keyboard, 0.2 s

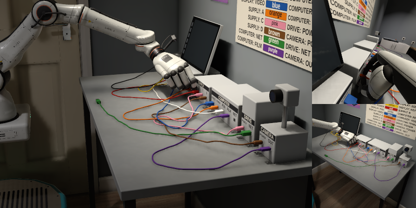R 138 497 1695, 49 87 -4, 34 -23 -91, 1, tips 25 50 154, 26 81 157, 9 64 88, -15 61 79, -31 59 72. Base. Camera 1327, 0 31 95, 100 1 0

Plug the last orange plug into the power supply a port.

> z3 thumb 0 -2 0 index 0 2 -1
